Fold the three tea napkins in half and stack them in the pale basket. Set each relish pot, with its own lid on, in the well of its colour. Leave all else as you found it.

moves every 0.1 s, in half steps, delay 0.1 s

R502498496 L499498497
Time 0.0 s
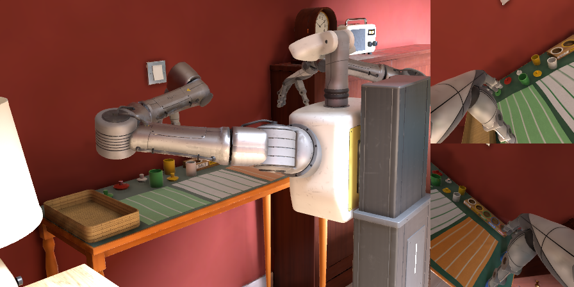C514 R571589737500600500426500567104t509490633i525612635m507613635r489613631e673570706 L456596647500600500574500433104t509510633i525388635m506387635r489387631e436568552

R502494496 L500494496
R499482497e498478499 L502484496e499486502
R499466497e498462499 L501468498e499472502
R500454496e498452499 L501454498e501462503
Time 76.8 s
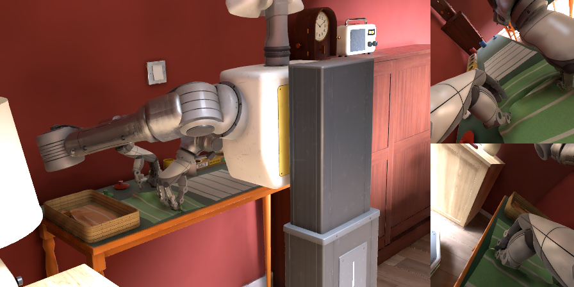C514 R460646628499600499421499439000t516537633i524549634m508550634r488551632e554612687 L436637661500600500423500436032t515474634i525425636m506425635r488424632e398579562

Rt504535484 L510510489t500498500i500502500r500502500
Rt504535484 L508512493500502500500t500491498i499505499m500503499
Rt504535484 L504514497t500501500i500501500m500501500
Rt504535484 L501516498t500495499i500504500m500502500
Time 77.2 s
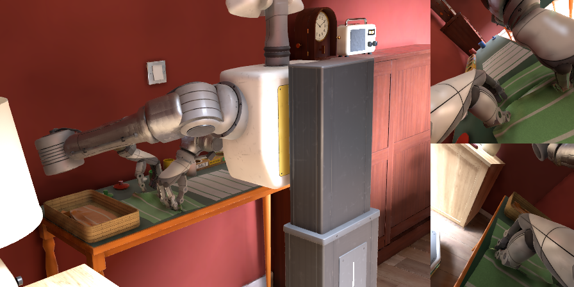C514 R460646628499600499421499439000t516537633i524549634m508550634r488551632e554612687 L438640659501600501423501436025t515469634i525429635m506426635r488427632e398581560

Rt504535484 L501516498t499505501i500498501
Rt504535484 L503514499i500498500
Rt504535484 L502514501
Rt504535484 L502512501
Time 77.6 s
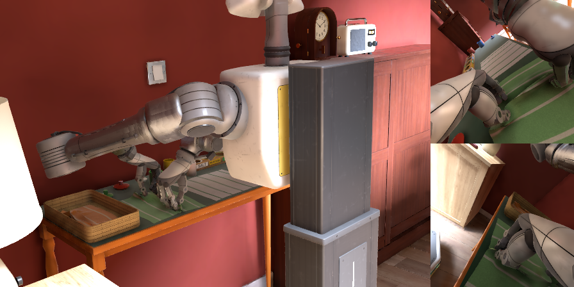C514 R460646628499600499421499439000t516537633i524549634m508550634r488551632e554612687 L438643659501600501423501436025t515469634i525429635m506428635r488427631e398582560

Rt504535484 L501508498
Rt504535484 L501504498
Rt504535484
Rt504535484
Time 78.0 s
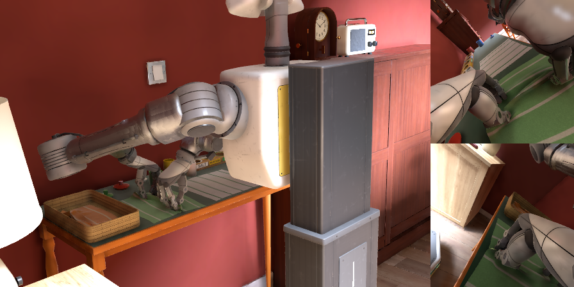C514 R460646628499600499421499439000t516537633i524549634m508550634r488551632e554612687 L438646659501600501423501436027t515471634i525428635m506428635r488427631e399584560

Rt504535484
Rt504535484
Rt504535484
Rt504535484 L503502499
Rt504535484 L503504499
Rt504535484 L501504498
Rt504535484 L501504498
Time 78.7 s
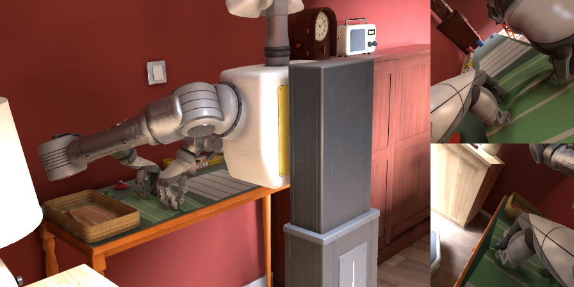C514 R460646628499600499421499439000t516537633i524549634m508550634r488551632e554612687 L438646659501600501423501436027t515471634i525428635m506428635r488427631e399584560

Rt504535484
Rt504535484 Lt500497500i500503500m500503500r500504500
Rt504535484 Lt501496500i500504500m500504500r500505500
Rt504535484 Li500504500m500504500r500506500
Rt504535484 Lt501495500i500505500m500504500r500506500
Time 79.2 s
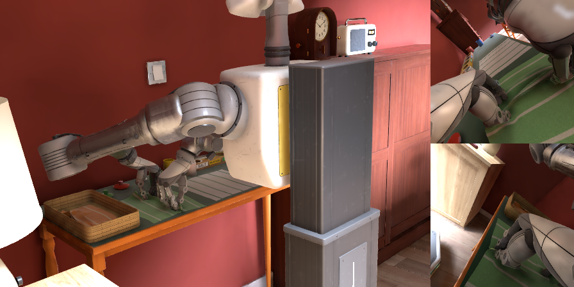C514 R460646628499600499421499439000t516537633i524549634m508550634r488551632e554612687 L438646659500600501423501436023t515470634i525431635m506431635r488431632e399584560

Rt504535484 Li500504500m500504500r500506500
Rt504535484 Lt501495500i500505500m500504500r500506500
Rt504535484 Lt501494500i500505500m500505500r500506500
Rt504535484 Lt500498499i500505500m500505500r500506500
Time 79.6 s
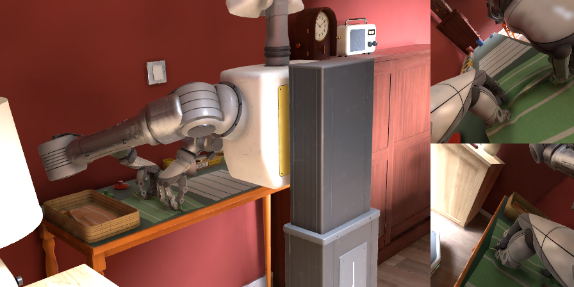C514 R460646628499600499421499439000t516537633i524549634m508550634r488551632e554612687 L438646659500600501423500436017t515469635i525436635m506436635r488439632e399584560

Rt504535484 L502504501i500505500m500505500r500506500
Rt504535484 L502502501i500505500m500505500r500506500
Rt504535484 L503502499i500505500m500505500r500505499
Rt504535484 Li500506500m500505500
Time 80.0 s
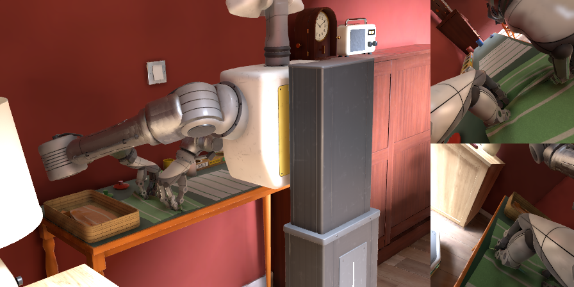C514 R460646628499600499421499439000t516537633i524549634m508550635r488551632e554612687 L438646659500600501423501436009t516468634i525441636m506442635r488446632e399584560

Rt504535485 Li500506499m500505500
Rt504535485 Lt500499500i500502499m500501500r500501500
Rt504535484 Lt501485497i498508497m500503498
Rt504535484 L501502498t503472490i496513494m499507496
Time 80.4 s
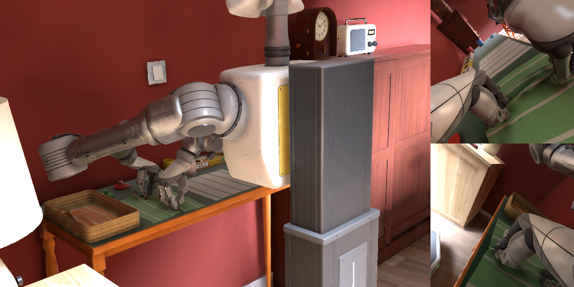C514 R460646628499600499421499439000t516538634i524550634m508550635r488551632e554612687 L438646659501600501423501436004t516467634i525447635m506447635r488448631e399584560

Rt504535484 L501504498t504465484i495518491m499510494
Rt504535484 Lt504467485i496519491m499510495
Rt504535484 L500502500t504468485i497520490
Rt504535484 Lt503470486
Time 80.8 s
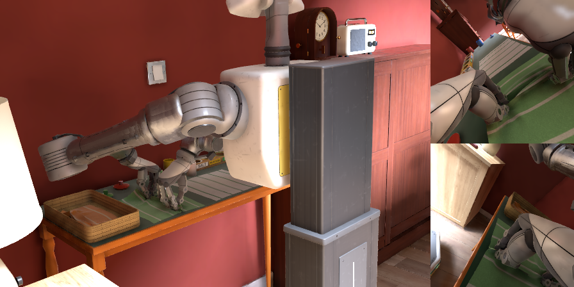C514 R460646628499600499421499439000t516538634i524550634m508550635r488551632e554612688 L438646659501600501423501436000t517459632i524447635m505449634r488449631e399584560

Rt504535484 Lt503469485i494521489m500509495
Rt504535484 Lt503470485
Rt504535484 Lt503469485
Rt504535484 Lt503469485
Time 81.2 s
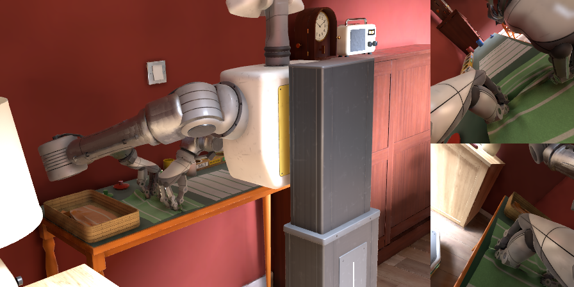C514 R460646628499600499421499439000t516538634i524550634m508550635r488551632e554612688 L438646659501600501423501436000t517458632i526448635m507450634r488449631e399584560

Rt504535484 Lt503469485
Rt504535484 Lt504469485m498510496
Rt504535484 Lt504469485
Rt504535484 Lt504468485
Rt504535484 L499504497t504468485i493520490m497509495
Rt504535484 Lt504467485
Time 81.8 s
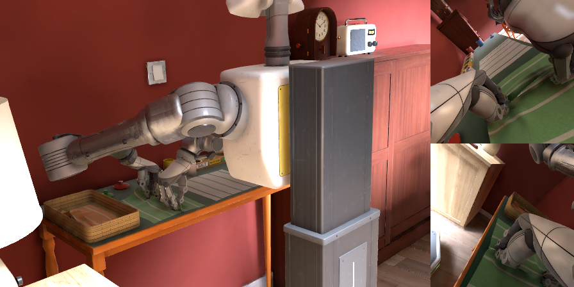C514 R460646628499600499421499439000t516538634i524550634m508550635r488551632e554612688 L438646659500600501423501436000t517458633i526448635m508450634r488449631e399584560

Rt504535484 Lt504468484
Rt504535484 Lt504467484
Rt504535484 Lt504467484
R501506498t504535484 Lt504467484
R501504498t504535484 L499502497t504467484
R501500498t504535484 L499498497t504467484
R503494499t504535484 L499492497t504467484
R503488499t504535484 L499486497t504467484
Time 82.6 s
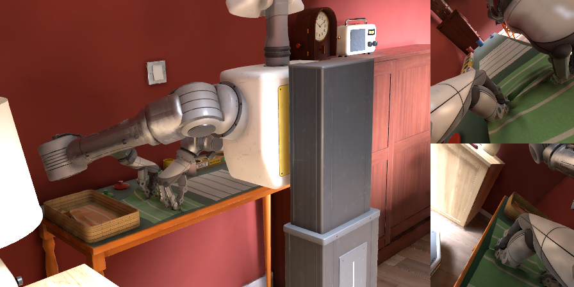C514 R460646628500600499421499439000t516538634i524550634m508551635r488551632e554612688 L438646659501600501423501436000t517458633i526448635m508450635r488449631e399584560

R503482499t504535484 L501480498t504467484
R503478499t504535484 L503478499t504467484
R503478499t504535484 L503478499t504467484
R503480499t504535484 L501480498t504467484
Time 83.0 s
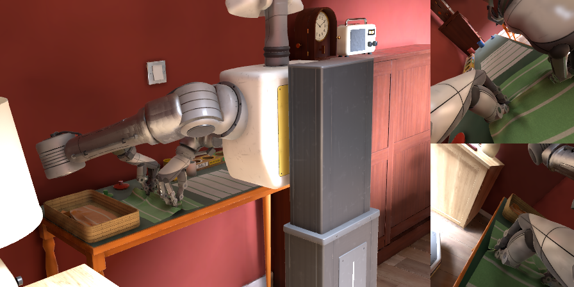C514 R460643628499600499421499439000t517538634i524550634m508551635r488551632e553611689 L438642659501600501423501436000t517458633i526448635m508450635r488449631e398582559

R503482499t504535484 L501482498t504467484
R501484498t504535484 L501484498t504467484
R501488498t504535484 L501488498t504467484
R503492499t504535484 L501492498t504467484
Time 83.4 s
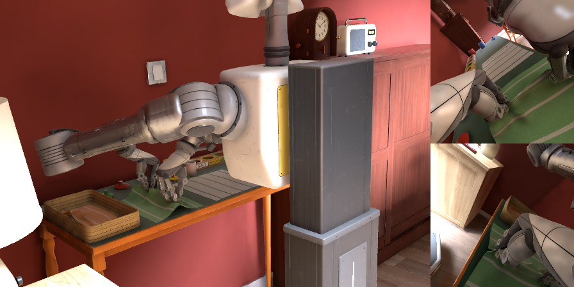C514 R460639628499600499421499439000t517538634i524550634m508551635r488551632e552609690 L438639659500600501423501436000t517458633i526448635m508450635r488449631e398580559

Rt504535483 Lt504467484
Rt504535483 L503496499t504467483
Rt504535484 Lt504467483
Rt504535484 Lt504467484
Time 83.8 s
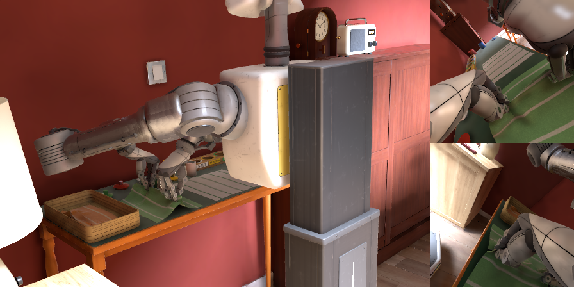C514 R460639628499600499421499439000t517538634i524550634m508551635r488551632e552608690 L438638659501600501423501436000t517458633i526448635m508450635r488449631e397580559

Rt504535484 Lt504467484
R501498498t504535483 Lt504467484
R503490499t504535483 L503490499500498500500t504467483
R504478502t504535483 L501480498t504467483
R504468502501500498500t504535484 L501468498500498500500t504467483
R504460502501498498500t504535484 L501460498500496500500t504467484
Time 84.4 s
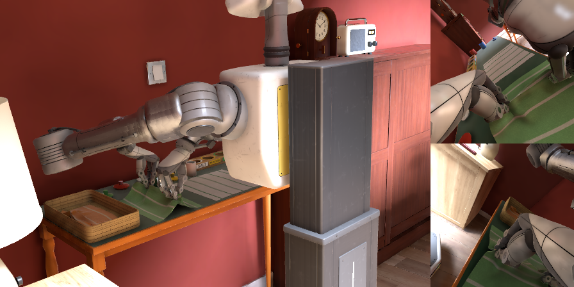C514 R461637628499600499421499439000t517538634i524550634m508551635r488551632e552607691 L437636658501600501423501436000t517458633i526448635m508450635r488449631e397579559

R504454502t504535483 L500456500t504467484
R504452500503498499500t504535483 L499452497499496502500t504467484
R503452499503496499500t504535483 L499452497t504467483
R501452498500496500500t504535484 L497454496t504467483
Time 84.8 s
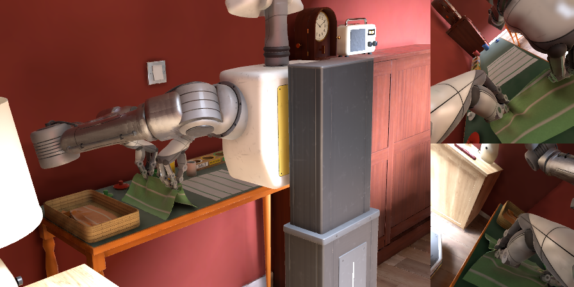C514 R461628629500600500422500438000t517538634i524550634m508551635r488551632e549602693 L437627658500600501425501434000t517458633i526448635m508450635r488449631e396574558

R495452497498496499500t504535484 L491454495498500499500t504467483
R487452495500496500500t504535483 L484454492t504467484
R477460488500494500500t504535483 L474458489t504467484
R470468485t504535483 L470468485t504467483e493478483
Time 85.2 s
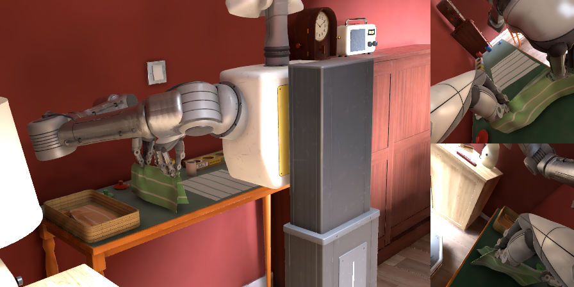C514 R460618629500600500424501435000t517538634i524550634m508551635r488551632e544594696 L435618657500600500425500433000t517458633i526448635m508450635r488449631e394569557

R465480485500498500500t504535484 L466480483t504467483e493482479
R466492483t504535484 L464492482t504467483
R465500480t504535483 L463498479t504467484
R463498479t504535483 L463500479t504467484
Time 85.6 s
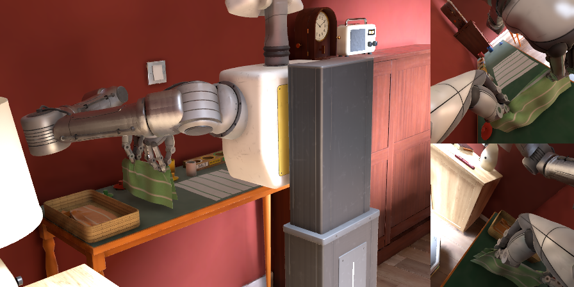C514 R452613625501600500425501434000t517538634i524550634m508551635r488551632e535591694 L427613654500600500425501433000t517458633i526448635m508450635r488449631e393565553

R461498476t504535483 L461500476t504467483
R460500473t504535484 L459498475t504467483
R463498475t504535484 L464498478t504467483
R470498480t504535483 L470498480t504467484
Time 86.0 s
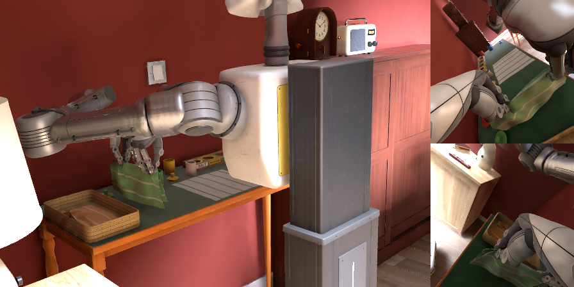C514 R443614620501600500425501434000t517538634i524550634m508551635r488551632e526590689 L419613649501600500425501434000t517458633i526448635m508450635r488449631e392565547

R477498484t504535483 L479498485t504467484
R484498487t504535483 L486498488t504467483
Rt504535484 L493498492t504467483
R501498498t504535484 L499498497t504467483
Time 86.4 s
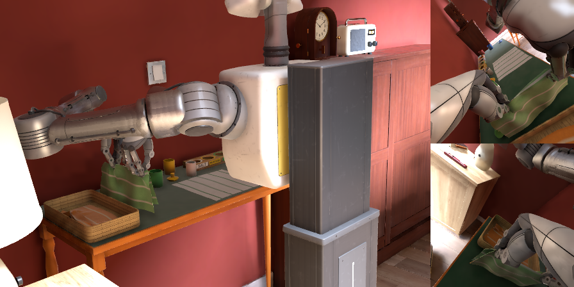C514 R437613617501600500425501434000t517538634i524550634m508551635r488551632e521589686 L413614645501600500425501434000t517458633i526448635m508450635r488449631e392564544

Rt504535483 Lt504467484
Rt504535483 Lt504467484
Rt504535483 Lt504467483
Rt504535484 Lt504467483
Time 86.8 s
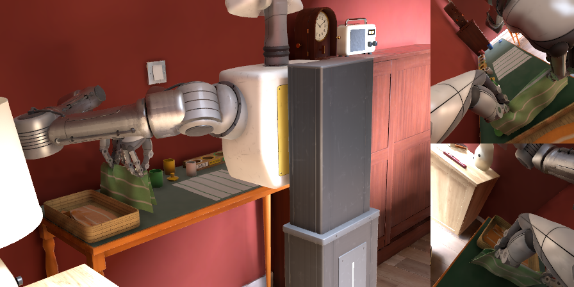C514 R437613616501600500425501434000t517538634i524550634m508551635r488551632e521589685 L412614645501600500425500433000t517458633i526448635m508450635r488449631e392564544

Rt504535484 Lt504467483
Rt504535483 Lt504467484
Rt504535483 Lt504467484
Rt504535483 Lt504467483
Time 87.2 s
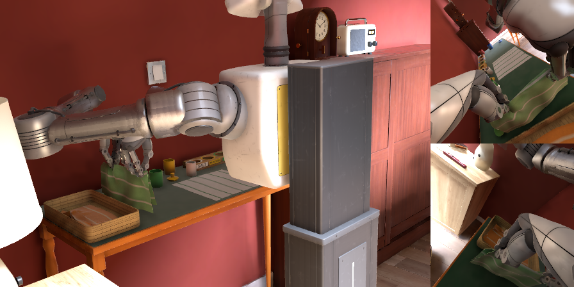C514 R437613616501600500425501434000t517538634i524550634m508551635r488551632e521589685 L412614645501600500425500433000t517458633i526448635m508450635r488449631e392564544

Rt504535483 Lt504467483
Rt504535483 Lt504467483
Rt504535483 Lt504467484
Rt504535483 Lt504467484
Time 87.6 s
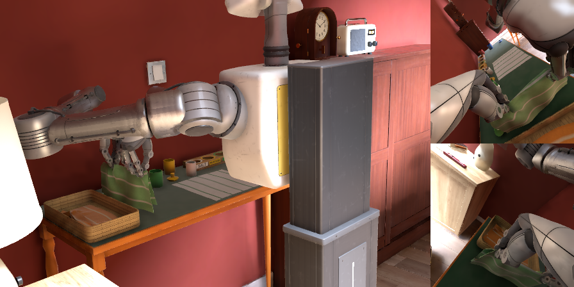C514 R437613616501600500425501434000t517538634i524550634m508551635r488551632e521589685 L412614645501600500425500433000t517458633i526448635m508450635r488449631e392564544

R499500497t504535483 L499498497t504467483
R495500493t504535483 L495500493t504467483
R488502485t504535483 L488502487t504467483
R483504480t504535483 L484504483t504467484
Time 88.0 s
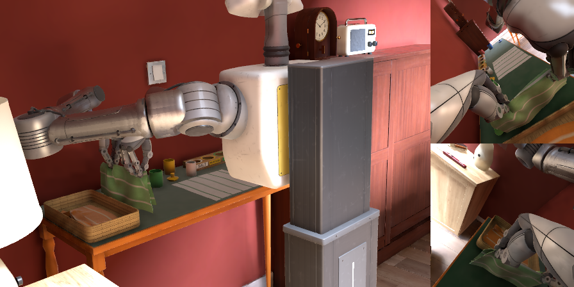C514 R436614616501600500425501434000t517538634i524550634m508551635r488551632e520589685 L412614645500600500425500433000t517458633i526448635m508450635r488449631e392564543

R480508478t504535483 L481506479t504467484
R478508478t504535483 L480508478t504467483e498494486
R476508477499498502500t504535484 L480510478t504467483e499498484
R478510478t504535484 L478510478501500503500t504467483
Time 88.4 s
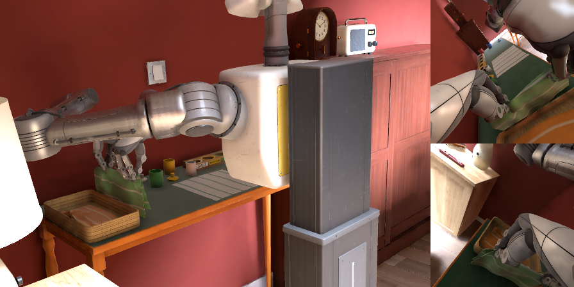C514 R432616611501600500425501434000t517538634i524550634m508551635r488551632e515590681 L407616640501600500425500433000t517458633i526448635m508450635r488449631e391564539

R478512478t504535483 L478512478t504467484
R478514478501500503500t504535483 L478512478t504467484
R480516478498500504500t504535483 L480516478t504467483
R480518478497500505500t504535483 L480518478t504467483
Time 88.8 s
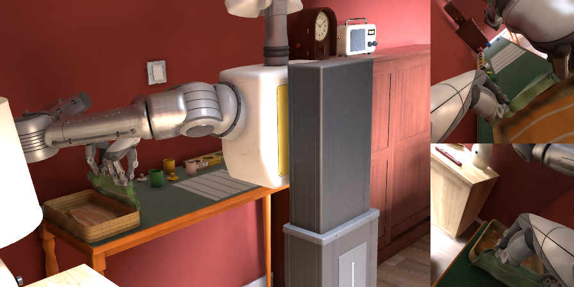C514 R426619607500600500426500433000t517538634i524550634m508551635r488551632e511590676 L402618636500600500425500433000t517458633i526448635m508450635r488449631e391565535

R481520479t504535483 L480518478t504467483
R481520479498500504500t504535483 L480520478t504467484
R481520479496500504500t504535483 L479520480t504467484
R480520481496502504500t504535483 L480520481t504467483
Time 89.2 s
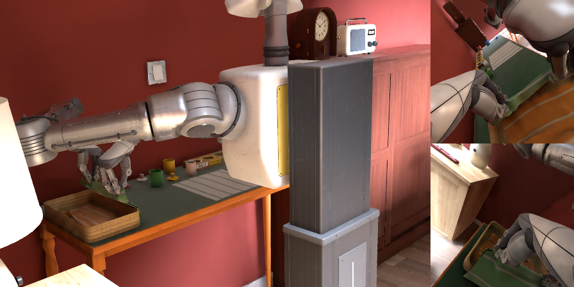C514 R421623602498600498426498433000t517538634i524550634m508551635r488551632e508593672 L397623631500600501425500433000t517458633i526448635m508450635r488449631e392566531

R480520481497500505500t504535483 L481520479t504467483
R480520481496500507500t504535483 L480518478t504467483
R481520479495500506500t504535483 L480518478t504467484
R483518480495500506500t504535483 L480518481t504467484
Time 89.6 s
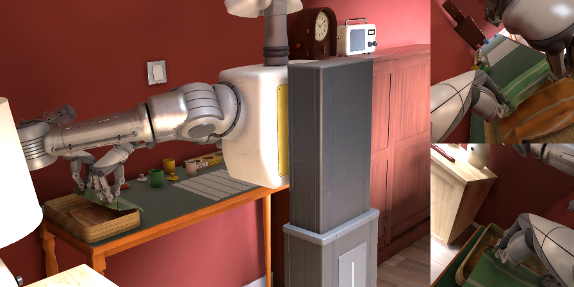C514 R416628598495600495426493433000t517538634i524550634m508551635r488551632e507597667 L392628627500600500425500433000t517458633i526448635m508450635r488449631e392568528

R484516483495500506500t504535483 L482516482t504467483
R488514485496500507500t504535483 L486514484t504467483
R492510489497500505500t504535483 L490510488t504467483
R495506493t504535483 L495506493t504467484e499500506
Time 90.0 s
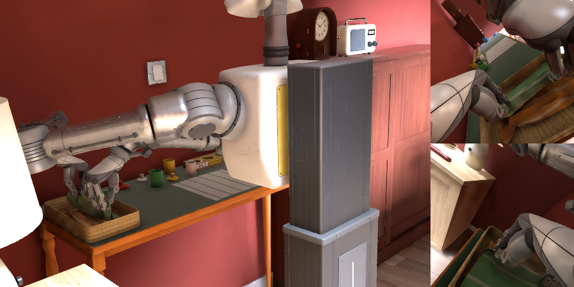C514 R412632594491599492426488433000t517538634i524550634m508551635r488551632e506600663 L388632623500600500425500434000t517458633i526448635m508450635r488449631e393569526

R497504496t504535483 L497502496t504467484
R501500498499502502500t504535483 Lt504467483
Rt504535483 Lt504467483
Rt504535483 Lt504467483
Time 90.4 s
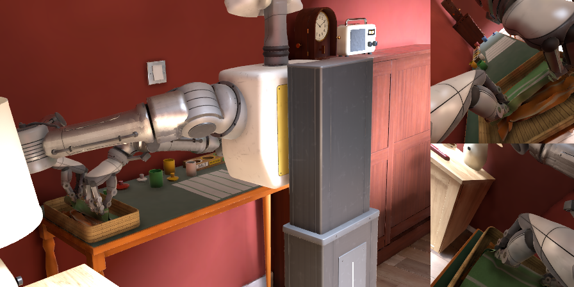C514 R411633593490599491426486434000t517538634i524550634m508551635r488551632e506601662 L386633622500600500425500433000t517458633i526448635m508450635r488449631e393569526

R503498499t504535483 Lt504467484
Rt504535483 Lt504467484
Rt504535483 L503498499t504467483
R501500498499498502500t504535483 L501500498t504467483
R499504497496498503500t504535483 L498504495t504467483
